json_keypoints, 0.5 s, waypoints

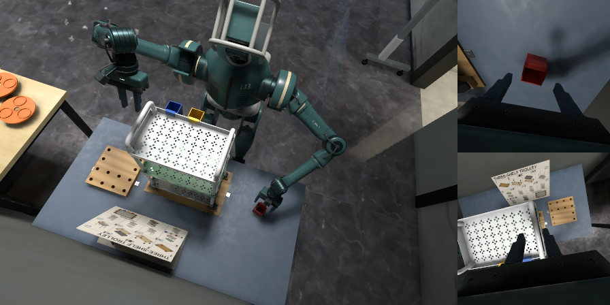R 408 -263 1295, 33 1 -94, -1 -100 -2, 36. L 426 337 727, 25 -8 -96, 27 96 -1, 85. Base. Camera 763 111 1949, -42 -3 -91, -30 95 10
{"right": {"points": [367.5, -264.8, 1407.8, 407.8, -235.4, 1295.1, 407.4, -291.3, 1294.2]}, "left": {"points": [395.6, 345.8, 843.0, 439.9, 387.2, 727.0, 412.1, 286.2, 727.6]}, "base": [0.0, 0.0, 0.000]}

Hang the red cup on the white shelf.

{"right": {"points": [367.2, -264.8, 1407.6, 407.7, -235.5, 1295.0, 407.3, -291.3, 1294.2]}, "left": {"points": [411.9, 343.9, 782.9, 458.1, 383.0, 666.8, 425.3, 283.6, 667.5]}}
